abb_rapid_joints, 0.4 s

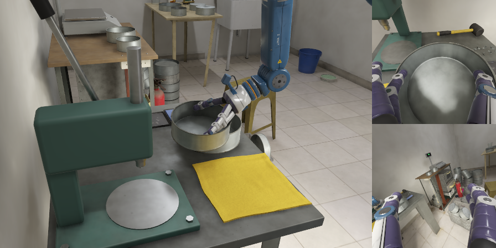R joints 142 73 108 62 -43 -50, 577 -305 1123, 73 69 -5, 64 -70 -30, 126, tips 0 -75 146, 12 74 147, -12 74 147. L joints 113 25 111 62 67 84, 445 523 938, 10 85 -52, 99 -14 -3, 126, tips 0 86 139, 12 -98 132, -12 -63 150. Torso joints 830. Camera -305 826 1363, 83 -28 -48, -31 -95 2
T_ROB_R: MoveAbsJ [142.5,72.8,108.2,61.6,-42.5,-50.2], vmax, fine, tool0;
T_ROB_R: g_MoveTo 126.1;
T_ROB_R: Set_thumb [0.0,-74.9,145.6];
T_ROB_R: Set_index [11.5,73.7,146.7];
T_ROB_R: Set_middle [-11.5,73.7,146.7];
T_ROB_L: MoveAbsJ [113.1,24.7,110.9,62.0,67.1,83.6], vmax, fine, tool0;
T_ROB_L: g_MoveTo 126.1;
T_ROB_L: Set_thumb [0.0,85.9,139.2];
T_ROB_L: Set_index [11.5,-98.2,132.4];
T_ROB_L: Set_middle [-11.5,-63.4,149.6];
Set_torso [830.4];

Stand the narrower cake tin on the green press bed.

T_ROB_R: MoveAbsJ [142.5,73.0,108.2,61.6,-42.3,-50.2], vmax, fine, tool0;
T_ROB_L: MoveAbsJ [111.1,32.1,106.6,70.9,68.9,82.8], vmax, fine, tool0;
T_ROB_L: g_MoveTo 126.0;
T_ROB_L: Set_thumb [0.0,107.6,122.1];
T_ROB_L: Set_index [11.5,-97.9,132.6];
T_ROB_L: Set_middle [-11.5,-94.0,135.2];
